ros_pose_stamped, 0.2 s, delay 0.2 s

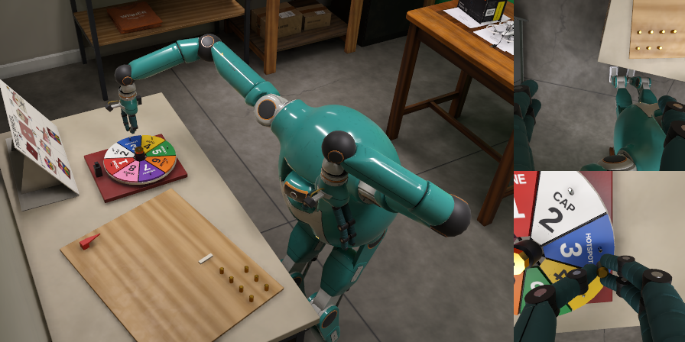R 362 -677 106, 0 -6 -100, -16 -98 6, 1, tips 0 -10 146, 12 9 147, -12 8 146. L 330 290 411, 0 0 -100, 0 -100 0, 126, tips 0 75 145, 12 -74 147, -12 -74 147. Base. Camera 1069 927 1426, -47 -58 -67, -79 61 3
right_pose: {position: {x: 0.3619, y: -0.6766, z: 0.1058}, orientation: {x: 0.996, y: -0.082, z: 0.002, w: 0.030}}
right_gripper: {position: 0.0013}
right_thumb: {thumb_x: 0.0000, thumb_y: -0.0099, thumb_z: 0.1457}
right_index: {index_x: 0.0115, index_y: 0.0093, index_z: 0.1471}
right_middle: {middle_x: -0.0115, middle_y: 0.0078, middle_z: 0.1462}
left_pose: {position: {x: 0.3301, y: 0.2904, z: 0.4110}, orientation: {x: 1.000, y: 0.000, z: 0.000, w: 0.002}}
left_gripper: {position: 0.1261}
left_thumb: {thumb_x: 0.0000, thumb_y: 0.0751, thumb_z: 0.1454}
left_index: {index_x: 0.0115, index_y: -0.0740, index_z: 0.1466}
left_middle: {middle_x: -0.0115, middle_y: -0.0740, middle_z: 0.1465}
base: {forward: 0.0000, left: 0.0000, turn_left: 0.000}

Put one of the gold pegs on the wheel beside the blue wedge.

right_pose: {position: {x: 0.3630, y: -0.6765, z: 0.1028}, orientation: {x: 0.996, y: -0.083, z: 0.002, w: 0.034}}
right_gripper: {position: 0.0000}
right_thumb: {thumb_x: 0.0000, thumb_y: -0.0064, thumb_z: 0.1441}
right_index: {index_x: 0.0115, index_y: 0.0038, index_z: 0.1452}
right_middle: {middle_x: -0.0115, middle_y: 0.0066, middle_z: 0.1457}
left_pose: {position: {x: 0.3301, y: 0.2906, z: 0.4109}, orientation: {x: 1.000, y: 0.000, z: -0.001, w: 0.001}}
base: {forward: 0.0000, left: -0.0001, turn_left: 0.000}
